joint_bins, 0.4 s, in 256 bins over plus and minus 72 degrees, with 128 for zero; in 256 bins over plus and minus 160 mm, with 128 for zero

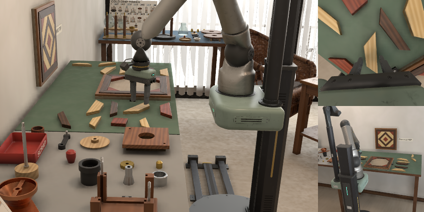R joints -49 26 -34 124 24 37 123, 427 144 43, 1 0 -100, 83 -56 0, 50. Torso joints 453. Base. Camera 370 1724 569, -1 -94 -33, -100 0 3

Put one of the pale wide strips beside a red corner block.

131 132 131 129 132 124 125 115 128 128 128 128
